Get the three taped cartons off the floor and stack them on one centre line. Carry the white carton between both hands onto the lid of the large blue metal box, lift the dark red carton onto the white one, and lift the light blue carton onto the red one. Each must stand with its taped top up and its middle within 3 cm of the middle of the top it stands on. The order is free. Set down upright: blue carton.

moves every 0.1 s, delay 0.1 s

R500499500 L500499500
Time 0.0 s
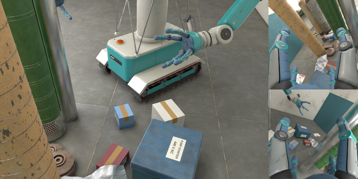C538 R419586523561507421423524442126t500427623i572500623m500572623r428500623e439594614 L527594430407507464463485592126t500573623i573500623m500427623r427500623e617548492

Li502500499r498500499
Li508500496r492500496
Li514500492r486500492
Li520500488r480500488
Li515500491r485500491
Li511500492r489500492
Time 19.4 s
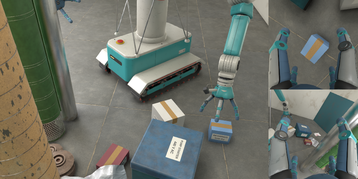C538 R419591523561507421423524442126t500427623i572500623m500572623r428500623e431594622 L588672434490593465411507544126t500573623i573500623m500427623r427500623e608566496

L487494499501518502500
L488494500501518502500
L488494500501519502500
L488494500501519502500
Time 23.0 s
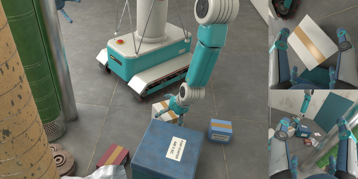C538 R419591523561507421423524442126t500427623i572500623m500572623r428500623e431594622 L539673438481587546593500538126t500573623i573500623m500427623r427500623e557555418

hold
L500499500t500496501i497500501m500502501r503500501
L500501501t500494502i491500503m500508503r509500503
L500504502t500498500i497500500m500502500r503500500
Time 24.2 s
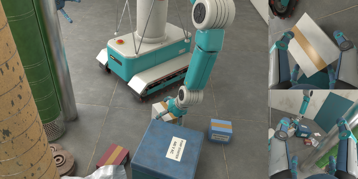C538 R419591523561507421423524442126t500427623i572500623m500572623r428500623e431594622 L539678440480587546592500540115t500565624i563500625m500437625r437500625e556559421

L499504502t500503499m500495498
L499504502
L499504502500499500500i501500500
L500504502
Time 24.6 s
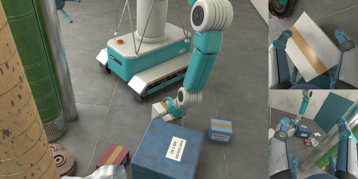C538 R419591523561507421423524442126t500427623i572500623m500572623r428500623e431594622 L538680441480587546592500540123t500569623i568500623m500432623r432500623e556562422

L500503502
hold
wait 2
Lt500491500i491500500m500509500r509500500
Lt500487500i488500500m500512500r513500500
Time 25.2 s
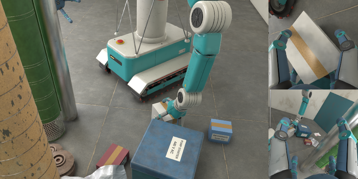C538 R419591523561507421423524442126t500427623i572500623m500572623r428500623e431594622 L538682441480587546591500541123t500569623i568500623m500432623r432500623e556563423

Li488500500m500512500r512500500
Lt500493500i489500500m500512500r512500500
Lt500496500i489500500m500511500r501500500
Lt500496500i495500500m500499500
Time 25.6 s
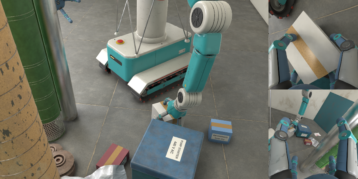C538 R419591523561507421423524442126t500427623i572500623m500572623r428500623e431594622 L538682441480587546591500541099t500556623i556500623m500444623r443500623e556563423

Lt500507499i495500500m500499500
Li495500500
Lt500507500
Li494500500
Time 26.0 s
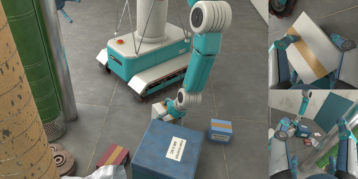C538 R419591523561507421423524442126t500427623i572500623m500572623r428500623e431594622 L538682441480587546591500541103t500559623i553500623m500443623r442500623e555563423

Lt500492501m500505501r506500501
Lt500484501i484500500m500516501r517500501
Lt500477499i474500497m500527499r528500499
Lt500480498i470500496m500530497r531500498
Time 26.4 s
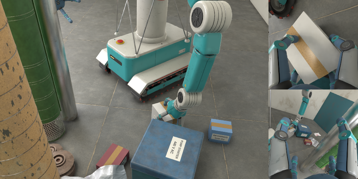C538 R419591523561507421423524442126t500427623i572500623m500572623r428500623e431594622 L538681441480587546591500541096t500554624i551500623m500445623r444500623e556563423

hold
Lr530500497
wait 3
L486500506499500500500
L471500512
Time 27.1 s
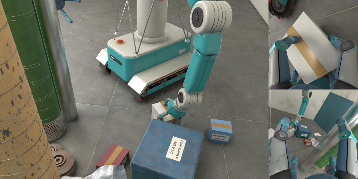C538 R419590523561507421423524442126t500427623i572500623m500572623r428500623e431594622 L537681442480586546591500541093t500552624i550500623m500446624r445500623e555563423

L458501516499499500500
L455500516499498500500
L452500514499498500500
L451500513499497500500
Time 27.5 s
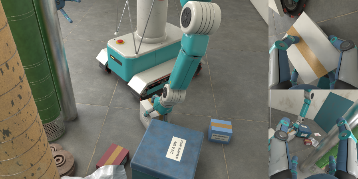C538 R419591523561507421423524442126t500427623i572500623m500572623r428500623e431594622 L522681448479586546591500542093t500552624i549500623m500446624r445500623e548563422

L451500510499497500500
L451500510499496500500
L452500511498496500500
L453500514498496500500
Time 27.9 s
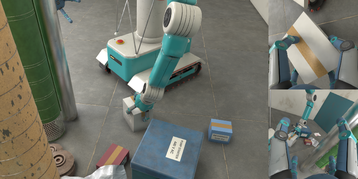C538 R419590523561507421423524442126t500427623i572500623m500572623r428500623e431594622 L502681452477586546589500545093t500552624i549500623m500446624r445500623e534565422

L454501517499495500500
L455501521499494500500
L457501524498494500500i473499496r529499497
L459501526498494500500t500483499i474499497m500527497r529499498
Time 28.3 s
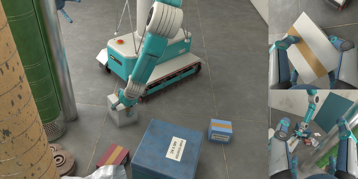C538 R419590523561507421423524442126t500427623i572500623m500572623r428500623e431594622 L482681461473586544585500552093t500552623i549500623m500446624r445500623e519567426

L465501524499494500500t500485499i476499497m500525498r526499498
L471501520499495500500t500488499i480499498m500521498r523499499
L482501512t500489500i482499499m499519499r520498500
Lt500493500i487498500m499513500r515498500
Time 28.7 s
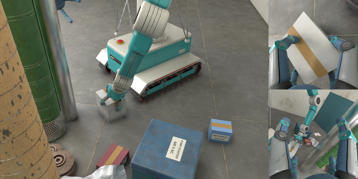C538 R419591523561507421423524442126t500427623i572500623m500572623r428500623e431594622 L472681469471586542582500557093t500553623i549500623m500446624r445500623e512568430

Lt500496500i492498501m499508500r510498501
Lt500496500i492498501m499508500r510498501
Lt500497500i496498500m499508500r506498500
Lt500500501i499499501m499505501r501499501
Lt500507502i518499500m500496502r490499500
